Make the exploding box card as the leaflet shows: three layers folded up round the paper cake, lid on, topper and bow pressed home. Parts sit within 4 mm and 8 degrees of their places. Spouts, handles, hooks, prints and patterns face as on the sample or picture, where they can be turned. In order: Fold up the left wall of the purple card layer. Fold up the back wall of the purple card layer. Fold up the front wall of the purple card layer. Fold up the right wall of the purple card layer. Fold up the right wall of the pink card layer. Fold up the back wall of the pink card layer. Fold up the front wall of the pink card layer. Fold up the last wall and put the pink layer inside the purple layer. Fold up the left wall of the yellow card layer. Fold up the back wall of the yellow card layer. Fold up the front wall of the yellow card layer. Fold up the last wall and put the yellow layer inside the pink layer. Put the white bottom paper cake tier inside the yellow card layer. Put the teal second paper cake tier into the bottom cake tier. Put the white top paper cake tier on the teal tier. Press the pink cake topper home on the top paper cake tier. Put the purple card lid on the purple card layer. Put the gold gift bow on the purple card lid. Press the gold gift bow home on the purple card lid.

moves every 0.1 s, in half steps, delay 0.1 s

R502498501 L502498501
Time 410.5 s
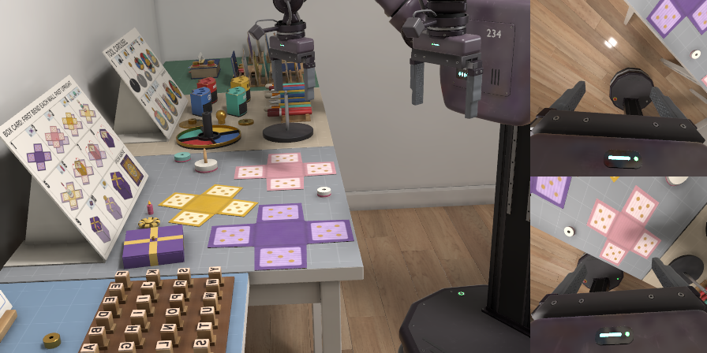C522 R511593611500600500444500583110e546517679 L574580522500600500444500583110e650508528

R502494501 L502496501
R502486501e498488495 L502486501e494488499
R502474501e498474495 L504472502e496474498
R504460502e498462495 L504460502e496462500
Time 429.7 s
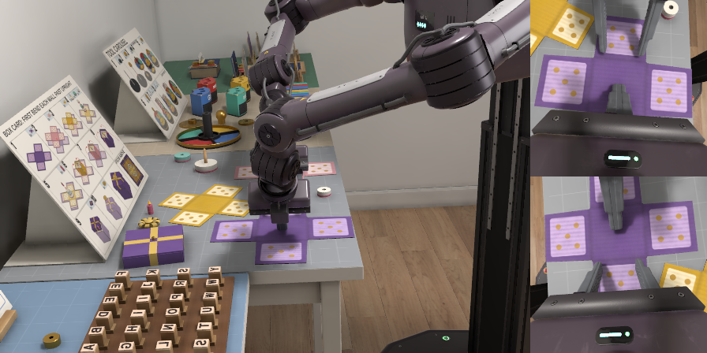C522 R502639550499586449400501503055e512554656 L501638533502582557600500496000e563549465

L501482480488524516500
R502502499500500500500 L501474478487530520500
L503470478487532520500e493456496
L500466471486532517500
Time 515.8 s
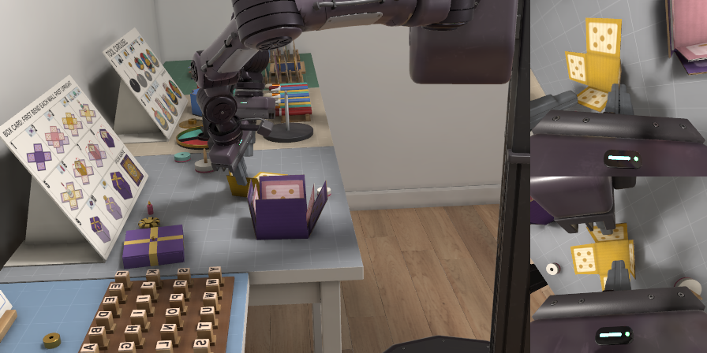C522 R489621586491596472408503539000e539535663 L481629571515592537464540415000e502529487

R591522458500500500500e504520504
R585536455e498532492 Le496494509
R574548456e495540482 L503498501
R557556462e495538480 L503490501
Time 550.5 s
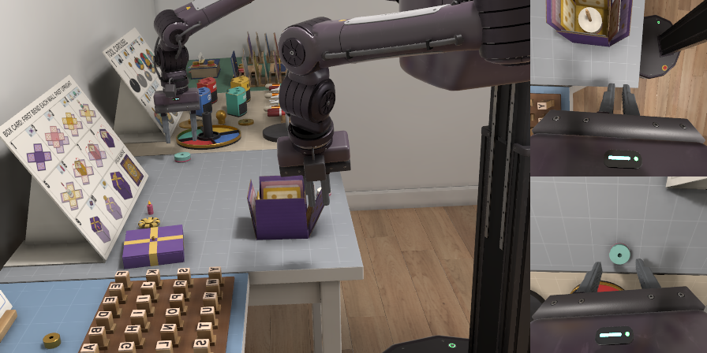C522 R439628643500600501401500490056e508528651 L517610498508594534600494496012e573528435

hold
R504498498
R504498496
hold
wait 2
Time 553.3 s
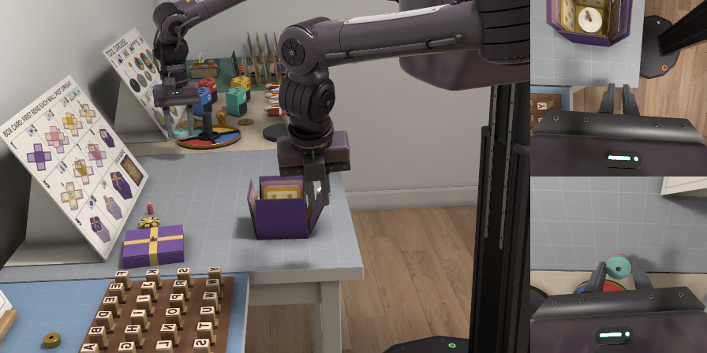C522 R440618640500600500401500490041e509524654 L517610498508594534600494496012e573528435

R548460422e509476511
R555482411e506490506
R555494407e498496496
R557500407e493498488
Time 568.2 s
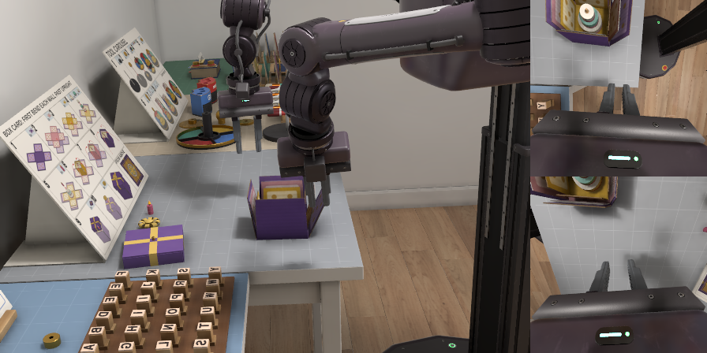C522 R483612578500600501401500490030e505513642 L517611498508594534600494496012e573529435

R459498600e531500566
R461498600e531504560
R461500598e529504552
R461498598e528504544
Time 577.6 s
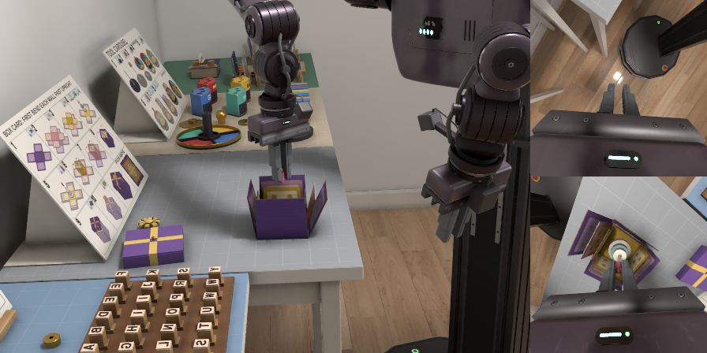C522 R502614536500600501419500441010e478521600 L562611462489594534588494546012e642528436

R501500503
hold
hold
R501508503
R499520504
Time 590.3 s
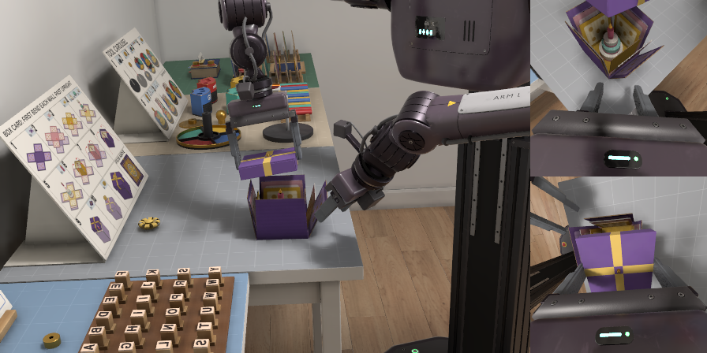C522 R497609542513598486401514504107e484526624 L524626520455574550574500567050e613555442

hold
L503500499
hold
hold
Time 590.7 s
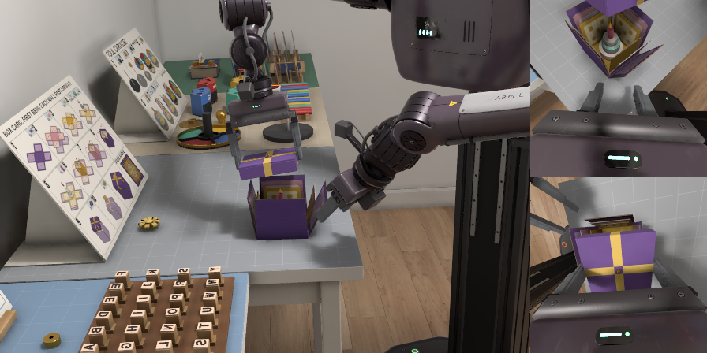C522 R497609542513598486401514504107e484525624 L524626520455574550574500567050e613555442

R500512500 L485504509
R498524499 L467510517
R498528499 L461508515e459504516
R501526498 L465504513500498500500e462500514
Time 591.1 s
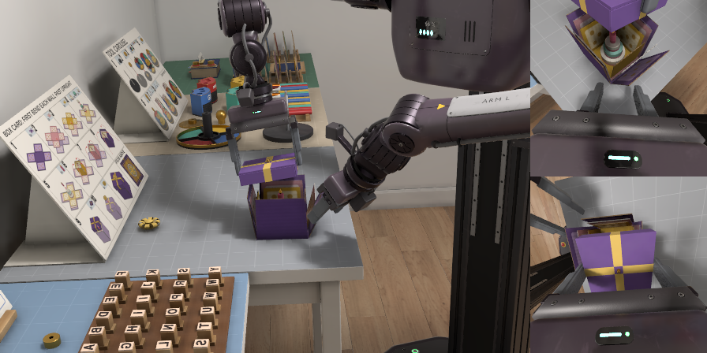C522 R496613542513598486401514504107e484526623 L518628522455574550574500567050e607556444

R509516494 L473500509
R515504491 L482498505
R518498488 L487496506
R517500485 L492498509
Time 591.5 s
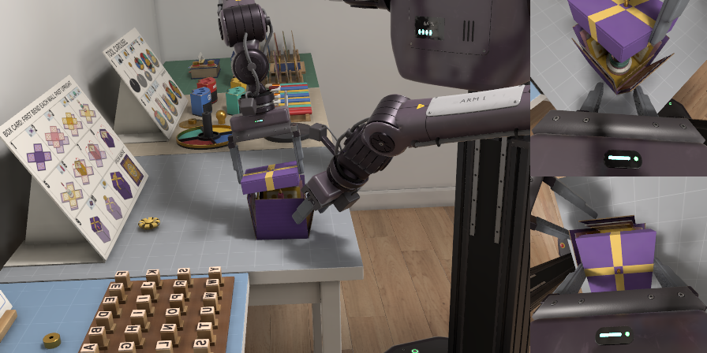C522 R498615540513598486401514504107e483526620 L513628524455574549574500568050e602557446

R514500485 L493500510
R513498487 L495498508
R515496488 L495498508
R514498490 L496498507
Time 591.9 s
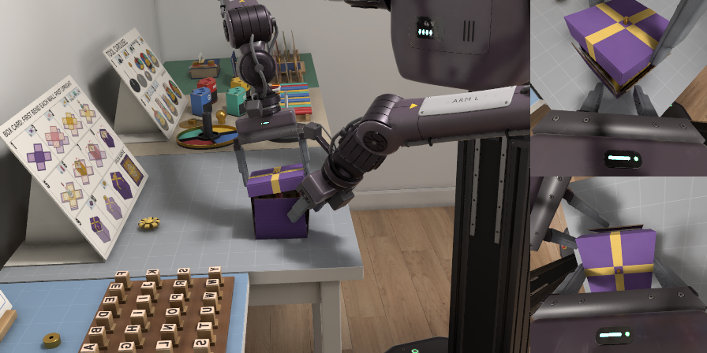C522 R501616537513598486401514504107e481526617 L511628526455574549574500568050e600557447

R509500494503498502500
R505502496506498506500
R504504498511500509500
R503506499514500512500
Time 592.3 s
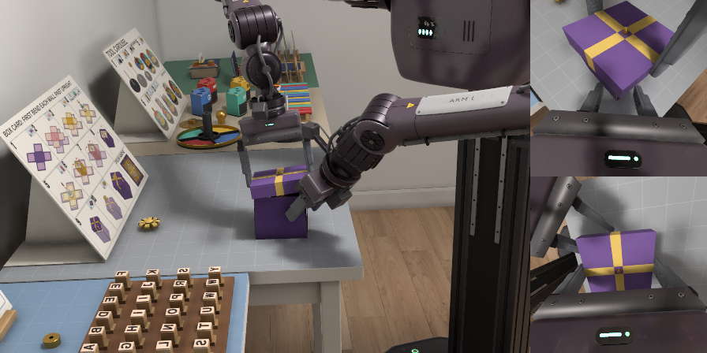C522 R502616536509599491401510504107e479525611 L510628526455574549574500568050e600557447

R503508499513500513500
R503508502511500512500
R502508501509500508500 L508502495
R502506501506500506500 L514504490
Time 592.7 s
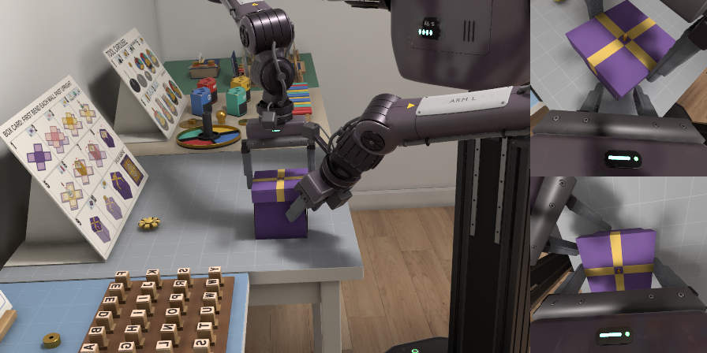C522 R501618536501600499400501504107e478525601 L511628526455574549574500568050e600557447

R502502501 L516506487
R502500501502500501500 L516504487
L512502493
hold
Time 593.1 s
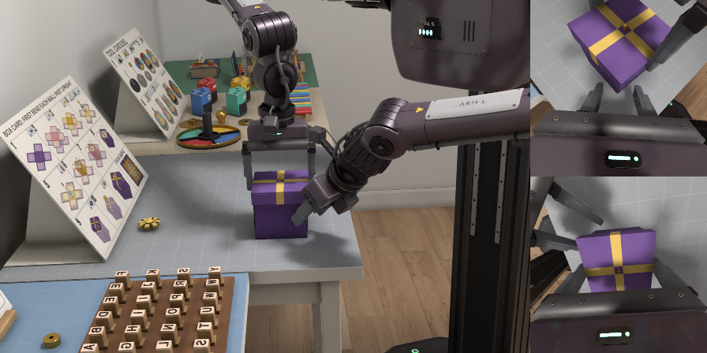C522 R501619536500600501400500504107e477525600 L513629523454574549574500568050e603557446

hold
hold
R501502503
R499506504
R502510504
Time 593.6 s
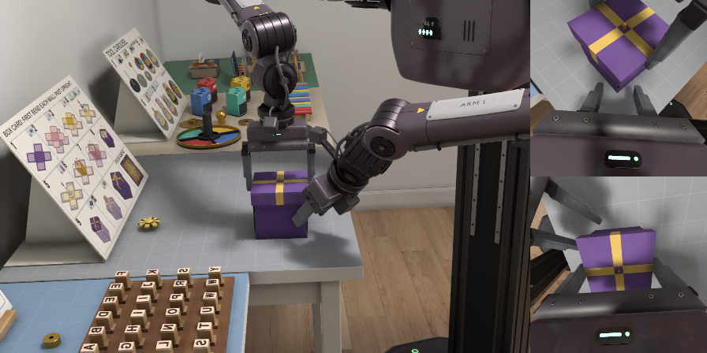C522 R501620537500600501400500504107e477525600 L513629523454574549574500568050e603558446

R503510502500500500503
R502506501
hold
hold
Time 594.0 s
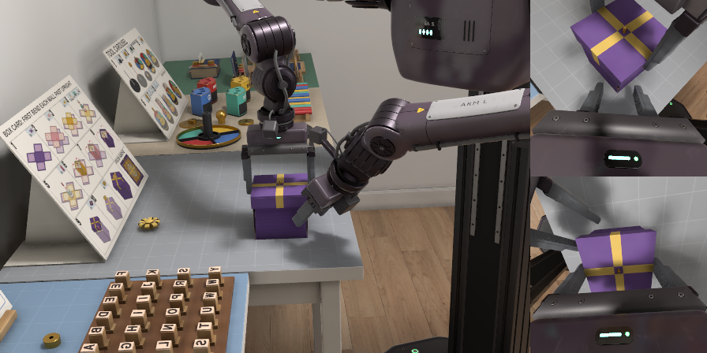C522 R501621537500600501400500504108e477526600 L513629523454574549574500568050e603558446

hold
hold
hold
R504492501 L510494492
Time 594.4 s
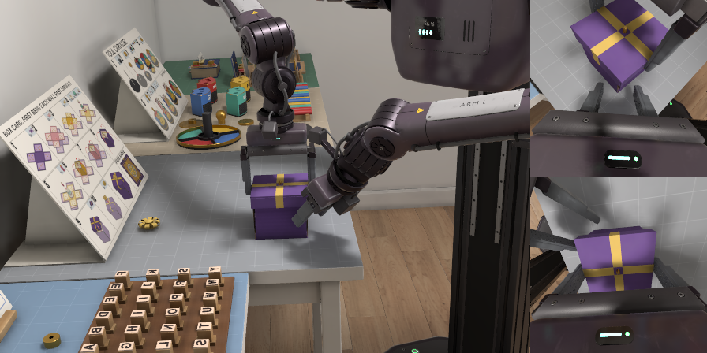C522 R501622537500600501400500504110e477526600 L513629523455574549574500568050e603558446

R503484499 L518488483
R503470499e501480503 L527480473
R497460501500500500460e503470502 L535474465
R470464502500494500460e505476515 L530476469
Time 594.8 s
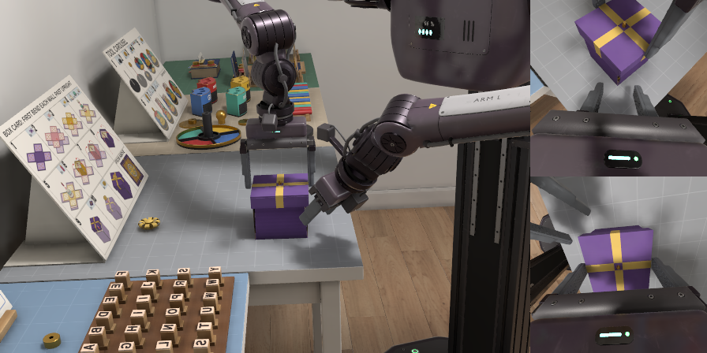C522 R500616537500600501400500504110e478522601 L518625518454574549574500568050e610554442

R439476506500488500460e506478523 L520484480
R414488511500484500500e507478522 L511492490
R402496510500482500460e505488518 L504498498
R401498509500482500461e502496511
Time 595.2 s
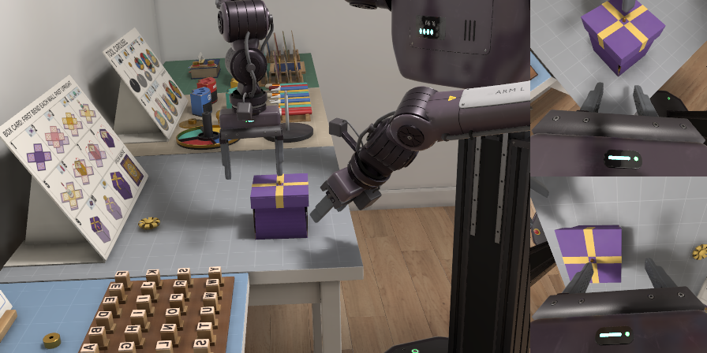C522 R483613539500600501400500493073e479518607 L521623515454574549574500568050e614553441

R402498510499482502500e502496501
R402498510499482502500e499498497
R402498510502482501500
R404498509502480501500
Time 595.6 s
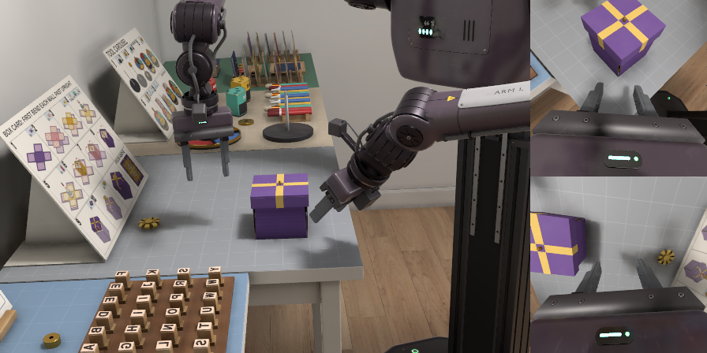C522 R461613541500600501402501479048e479518607 L521623515454574549574500568050e613553441

R404500509499480502500
R405508510499482502500
R411518509501484503500
R433544507501486503500
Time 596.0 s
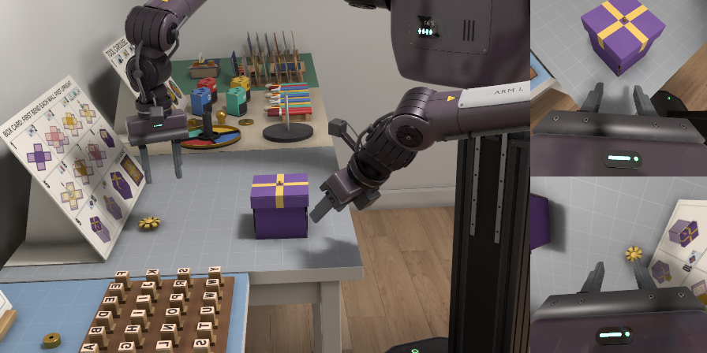C522 R439615543500600501406501466048e478519600 L521624515455574549574500568050e613553441

R459564504499492502500
R483560503500496500500
R499542502
R504520501
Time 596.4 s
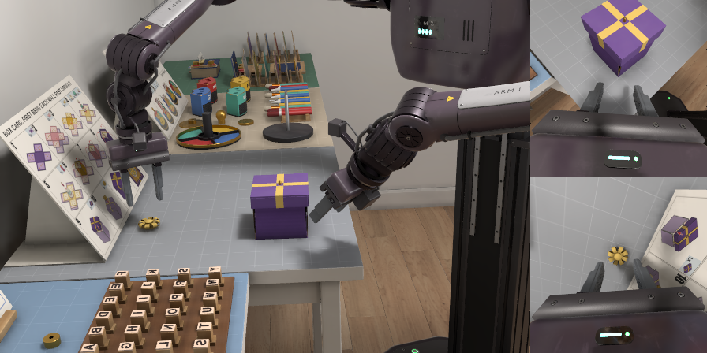C522 R433628543501600501408501461048e477525594 L521624515455574549574500568050e614553441

hold
hold
hold
R503512502
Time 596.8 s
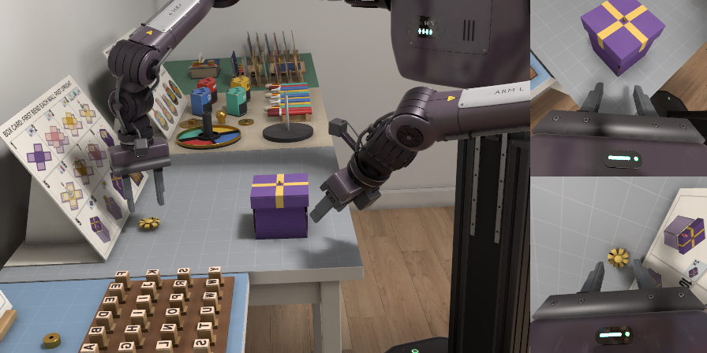C522 R433628543500600501408500462048e477525594 L521624515454574549574500568050e614553441

R502526504500502500500
R502538504
R503544502
R504536501
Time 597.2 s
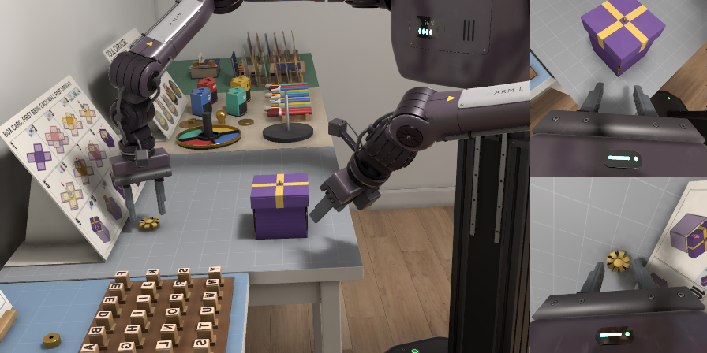C522 R433637544500600501407501463048e477529592 L521624515455574549574500568050e613553441

R504522501
hold
R503500502
R504498501499500502497
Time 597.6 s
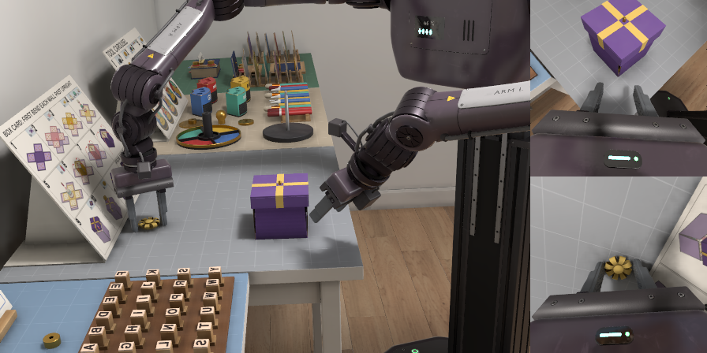C522 R433640544500600501407501462048e477531592 L521624515455574549574500568050e614553441

R504498501499500502496
hold
hold
hold
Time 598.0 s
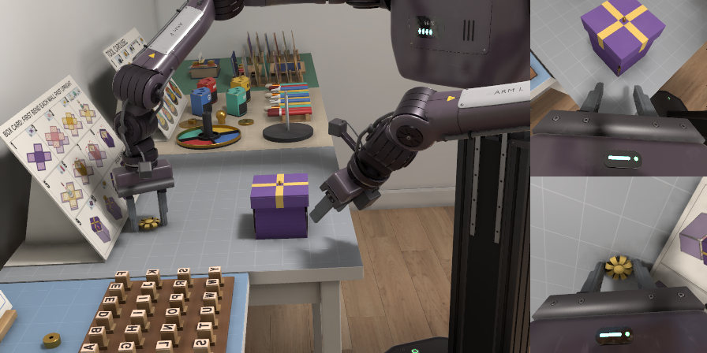C522 R434640544500600500407500462044e477531592 L521624515455574549574500568050e614553441

R503498499502500501497
hold
hold
hold
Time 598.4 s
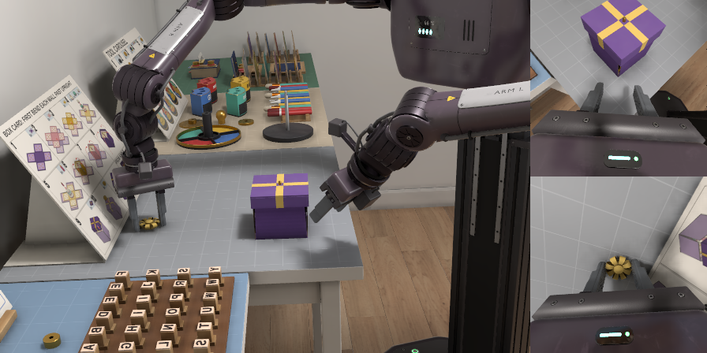C522 R434640544499600501407500462042e477531592 L521624515455574549574500568050e614553441

R502498501500500500497
hold
hold
hold
R504486501500500500497
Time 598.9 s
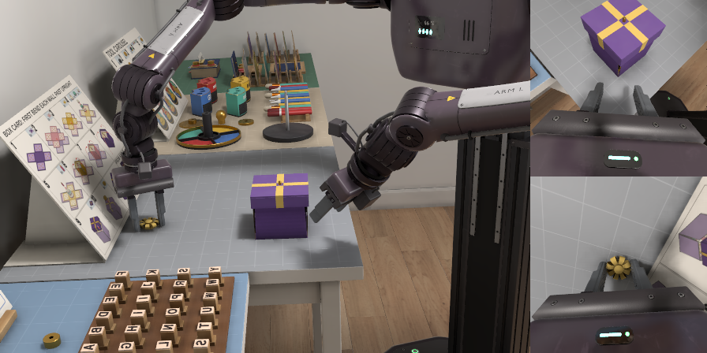C522 R433640544499600501407500462040e477531592 L521624515455574549574500568050e613553441

R504470501500500500496
R502444501500500500508
R506424499500500500508
R525416498
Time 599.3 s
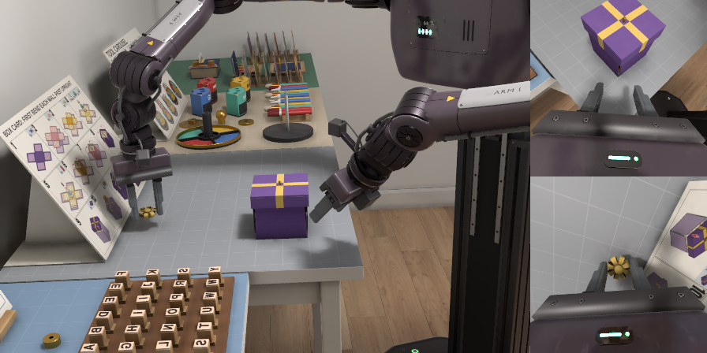C522 R434629544499600501407500462037e477526596 L521624515455574549574500568050e614553441

R551420495
R576440493500502500500
R596466491
R605482490501502498500e505492525
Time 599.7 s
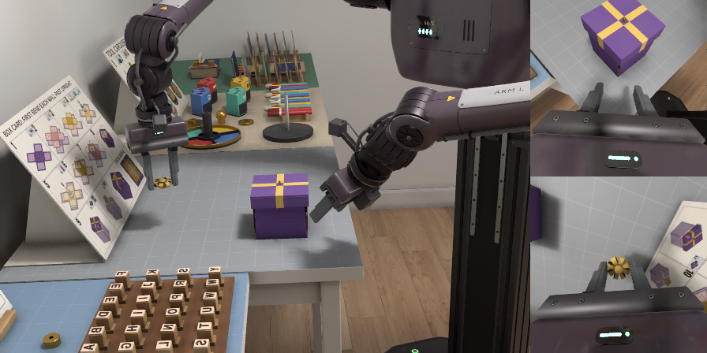C522 R449616542499600500407499463037e479521605 L521624515454574549574500568050e614553441

R608486489501502498508e503492509
R608488489
R608490489
R608490489
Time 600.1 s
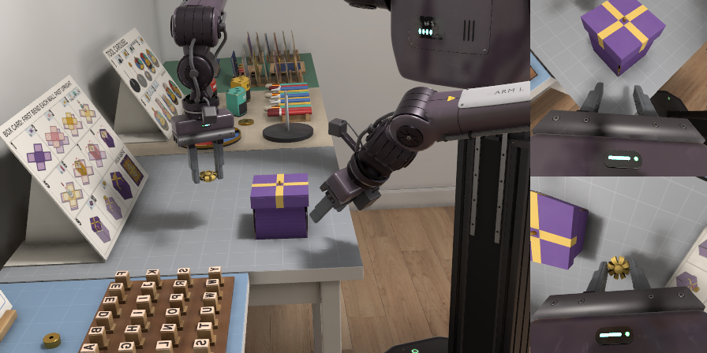C522 R472614540499600501407499464036e479520608 L521624515455574549574500568050e613553441

R608488489500502500508
R608488489e496492473
R602490490e495488468
R576492493499500497500e497484472
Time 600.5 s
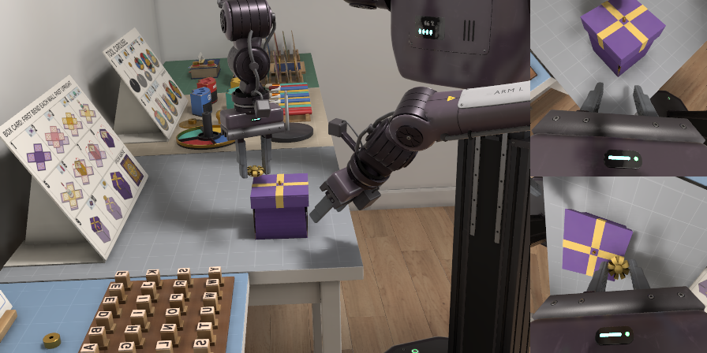C522 R495612538499600501406499465035e479519604 L521624515455574549574500568050e613553441

R551494495499502497508e499482476
R525496498e500486481
R510498499500500500500
R502498501500500500508
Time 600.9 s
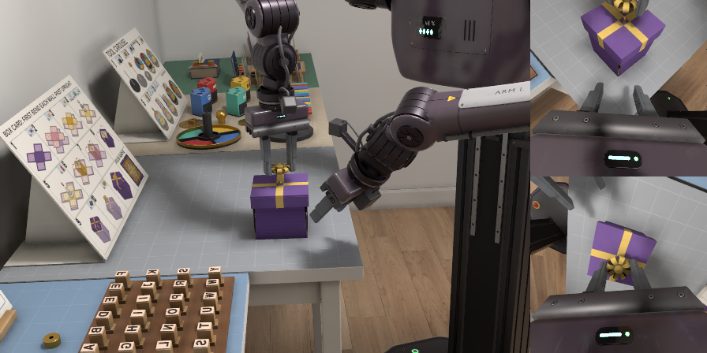C522 R501611537500600501406500466038e479516601 L521623515454574549574500568050e613553441

R502498501500500500508
R502498501500500500508
R502498501500500500508
R502498501500500500508
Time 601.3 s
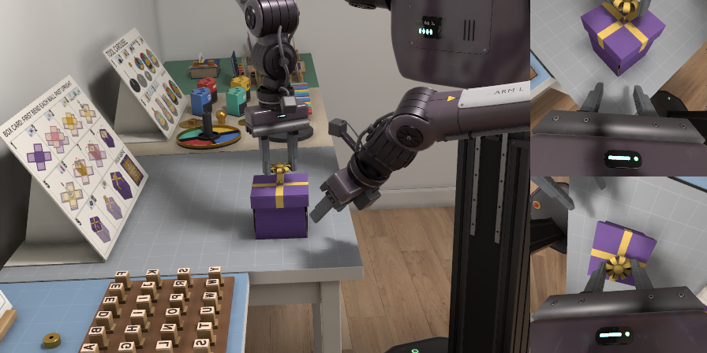C522 R501611537500600501406500466042e479516601 L521624515455574549574500568050e613553441

hold
R502500501500500500508
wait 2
R503498499
R503502499
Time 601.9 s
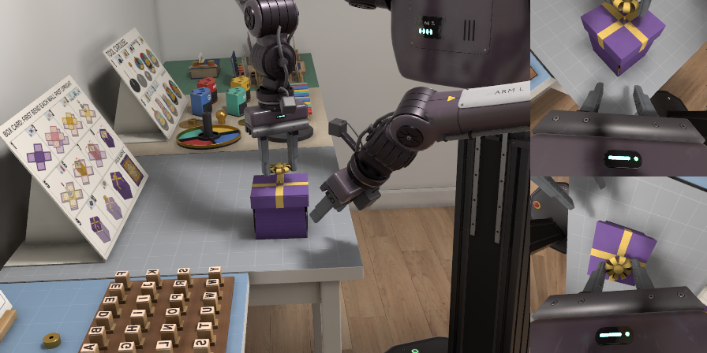C522 R501611537500600501406500466043e479516601 L521624515455574549574500568050e613553441

R503508499
R502512501499500502508
R500512500
R503510499
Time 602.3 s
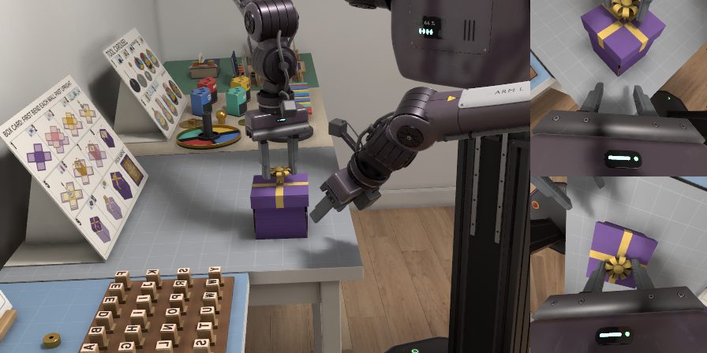C522 R501614537500600500406500466043e478517601 L521624515455574549574500568050e613553441

hold
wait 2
R502498501
hold
hold
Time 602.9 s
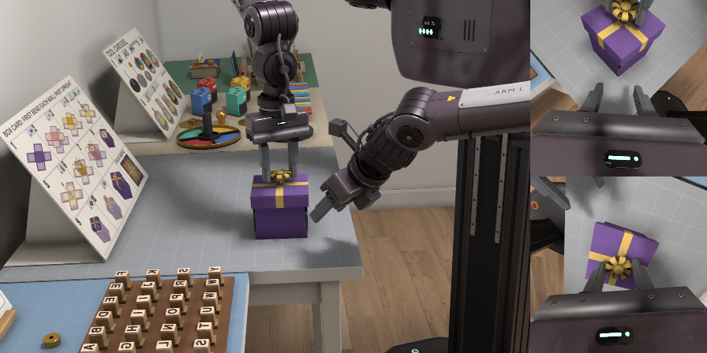C522 R501614537500600500406500466043e478518601 L521624515455574549574500568050e613553441

R502500501
R502502501
R502506501
R502508501
R502506501
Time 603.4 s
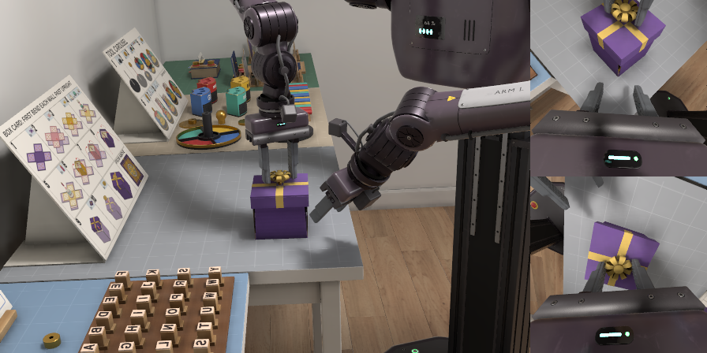C522 R501616537500600500406500466043e478518600 L521624515454574549574500568050e613553441

R503504499
hold
hold
hold
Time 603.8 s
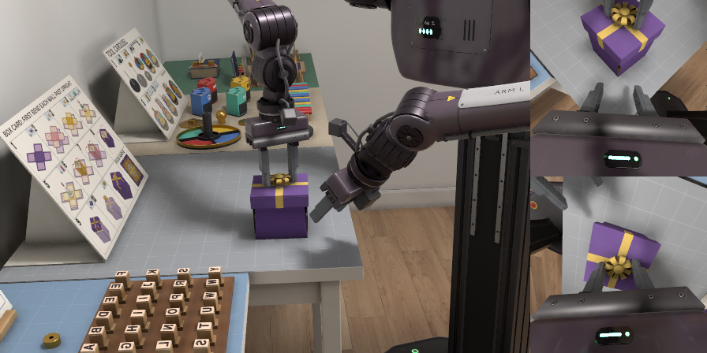C522 R501617537500600500406500466043e478518600 L521624515455574549574500568050e613553441

R503500502500500500510
R503500502500500500507
R502498501
hold
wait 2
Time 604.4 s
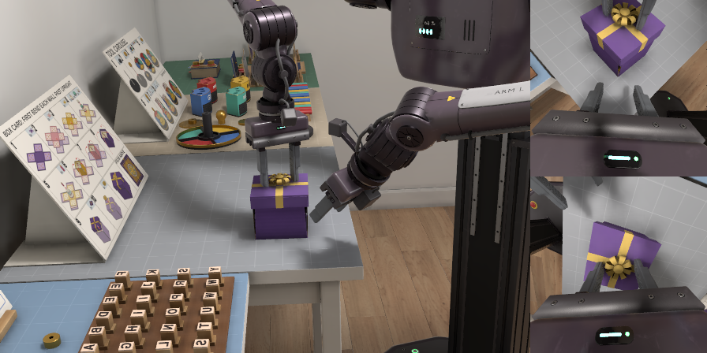C522 R501617537500600500406500466050e478519600 L521624515455574549574500568050e613553441

R503488499
R503470499
R502468501
hold
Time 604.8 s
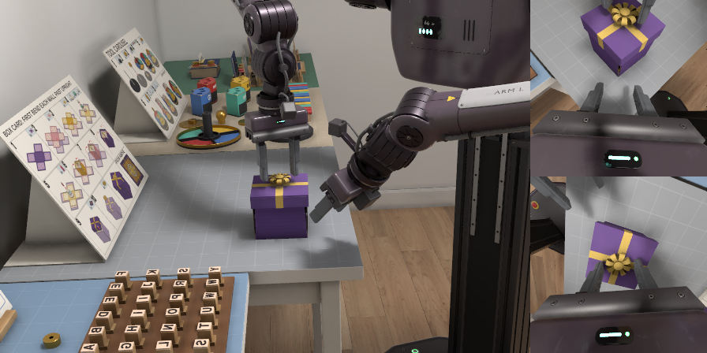C522 R501612537500600500406500466050e479517601 L521624515454574549574500568050e613553441

R502496501
hold
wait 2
R504498501500500500460
R504498501500500500460
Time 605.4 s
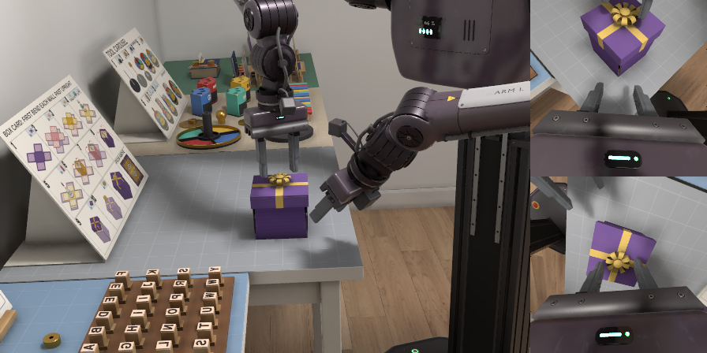C522 R501612537500600500406500466050e479517601 L521624515455574549574500568050e613553441

R502498501500500500460
hold
R502500501500500500460
R503500499502500501469
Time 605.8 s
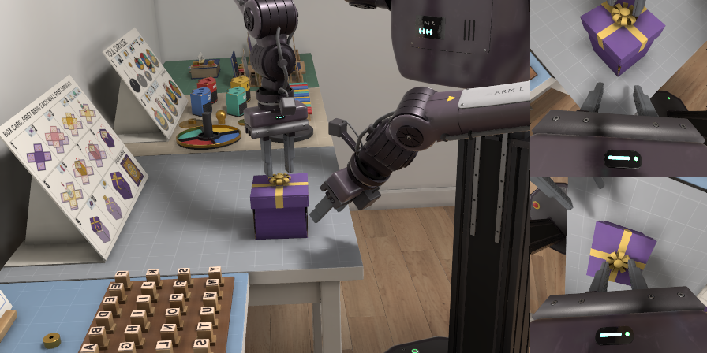C522 R501612537500600500406500466016e479517602 L521624515455574549574500568050e613553441

hold
hold
hold
hold
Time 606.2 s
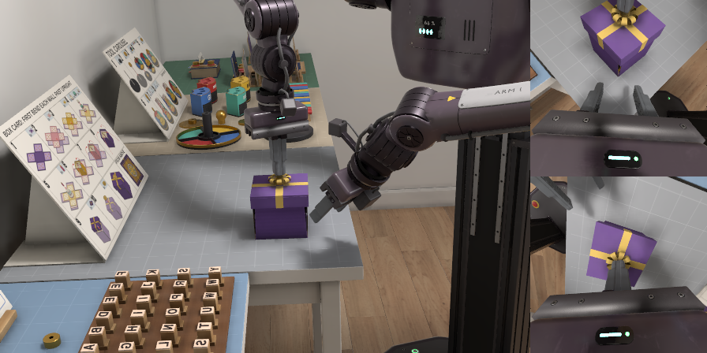C522 R501612537500600501406500466000e478517601 L521624515455574549574500568050e613553441

hold
R502504501
R502508501
R502506501
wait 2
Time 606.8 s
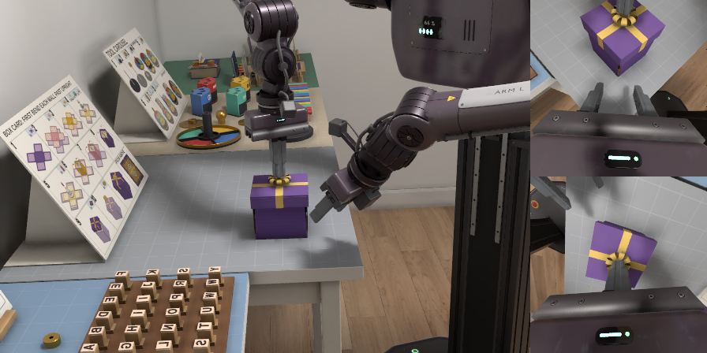C522 R501613537500600501406500466000e478517600 L521624515454574549574500568050e613553441

R503504499
R503508499
R502512501
R502516501
hold
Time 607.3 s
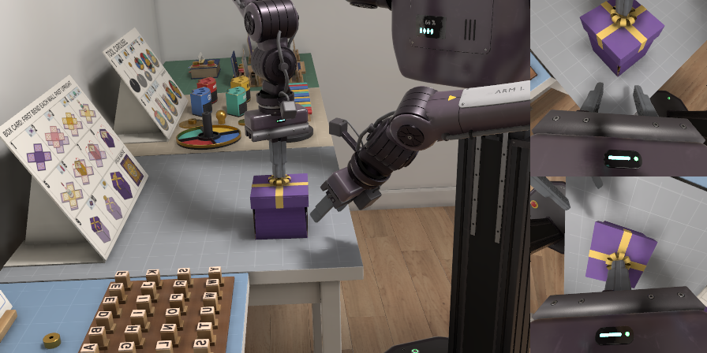C522 R501613537499600501406500466000e478517600 L521623515454574549574500568050e613553441

hold
R503520502
R503522502
R503524502
Re498504492
hold
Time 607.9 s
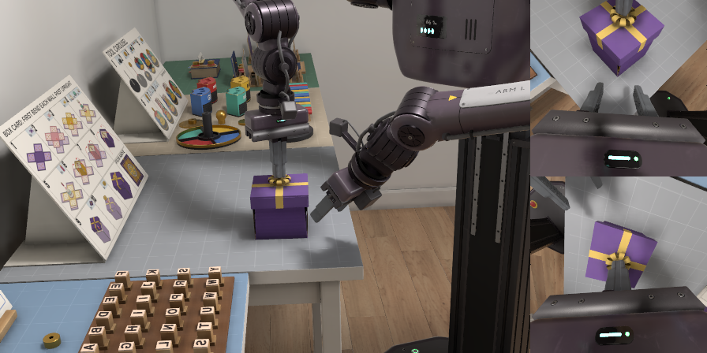C522 R501613537499600501406499466000e478517600 L521623515454574549574500568050e613553441

hold
R503518502
R503512502
R503502502
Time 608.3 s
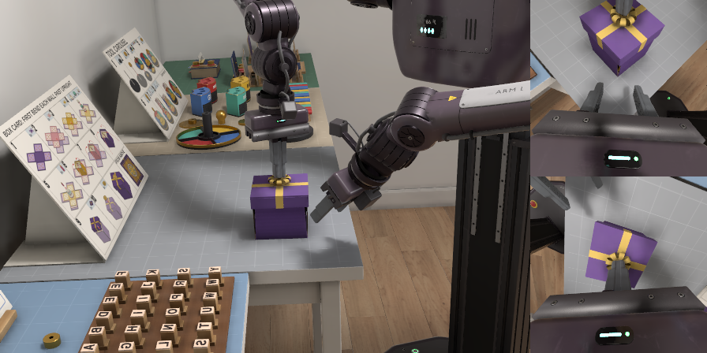C522 R501613537499600501406500466000e478517600 L521624515454574549574500568050e613553441

R503490502498500499540
R503464502498500499540
R503438502500500500540e508464513
R504428501500500500540e514450504
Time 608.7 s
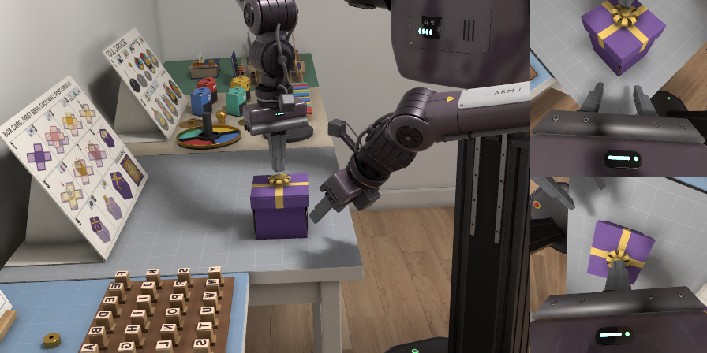C522 R501606537500600501406500466004e479513602 L521624515455574549574500568050e613553441

R504432501500500500540e516448505
R503444499500500500536e515458503
R501460498e511470502
R503478499
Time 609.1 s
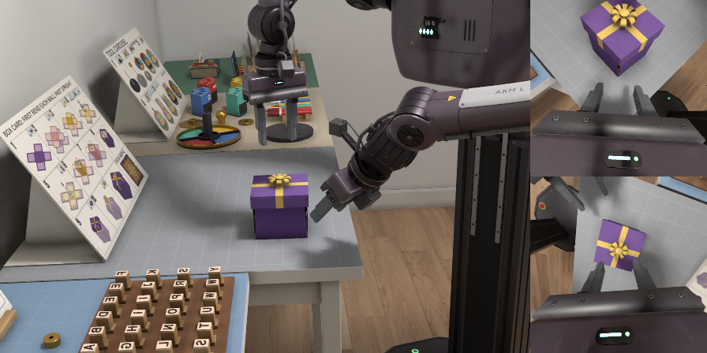C522 R501594537500600501406500466055e483504604 L521624515455574549574500568050e613553441

hold
hold
R502500501
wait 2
R502510501500500500460
